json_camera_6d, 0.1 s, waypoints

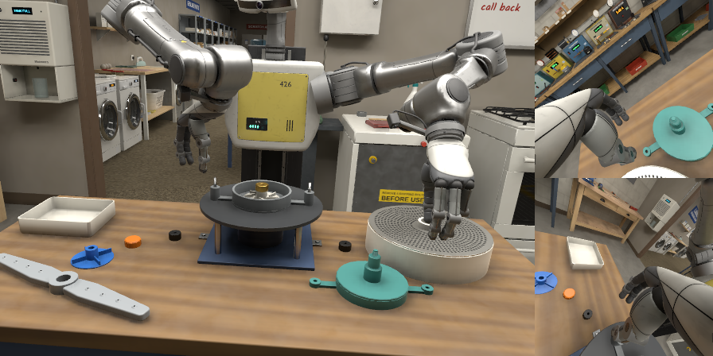R -159 -35 861, -4 95 31, -61 -27 74, 51, tips 13 17 134, 26 84 136, 7 84 135, -11 44 72. L 293 80 704, -4 95 31, 7 -31 95, 49, tips 13 -18 134, 26 -83 136, 7 -84 136, -11 -44 71. Base. Camera 1245, 4 -95 -31
{"right": {"position": [-0.159, -0.035, 0.861], "rotation": [-0.790, 0.164, -0.591, -0.612, -0.271, 0.743], "gripper": 0.051, "thumb": [0.013, 0.017, 0.134], "index": [0.026, 0.084, 0.136], "middle": [0.007, 0.084, 0.135], "ring": [-0.011, 0.044, 0.072]}, "left": {"position": [0.293, 0.080, 0.704], "rotation": [-0.996, -0.064, 0.055, 0.072, -0.310, 0.948], "gripper": 0.049, "thumb": [0.013, -0.018, 0.134], "index": [0.026, -0.083, 0.136], "middle": [0.007, -0.084, 0.136], "ring": [-0.011, -0.044, 0.071]}, "base": [0.000, 0.000, 0.000]}

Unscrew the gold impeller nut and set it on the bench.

{"right": {"position": [-0.132, -0.033, 0.861], "rotation": [-0.967, 0.055, -0.250, -0.255, -0.314, 0.915], "gripper": 0.052, "thumb": [0.013, 0.017, 0.134], "index": [0.026, 0.085, 0.136], "middle": [0.007, 0.085, 0.135], "ring": [-0.011, 0.044, 0.072]}, "left": {"position": [0.299, 0.081, 0.703], "rotation": [-0.996, -0.061, 0.062, 0.078, -0.312, 0.947], "gripper": 0.050, "thumb": [0.013, -0.018, 0.134], "index": [0.026, -0.083, 0.136], "middle": [0.007, -0.084, 0.136], "ring": [-0.011, -0.043, 0.071]}, "base": [0.000, 0.000, 0.000]}
